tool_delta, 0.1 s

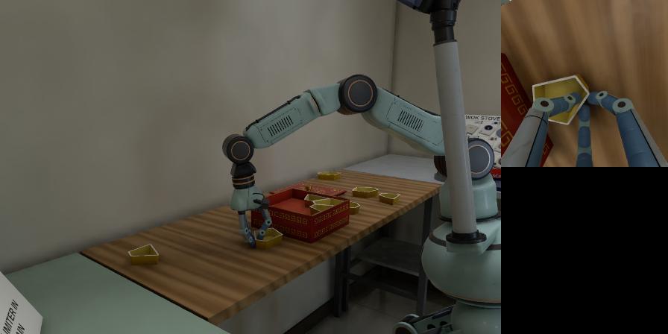R 7 423 1101, 16 99 2, -99 17 -4, 12, tips 0 -14 146, 12 7 147, -12 7 147. Base. Camera 447, 0 20 98, 100 0 0

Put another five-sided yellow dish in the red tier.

R500500500500500500491t500504500i495497500m504498500
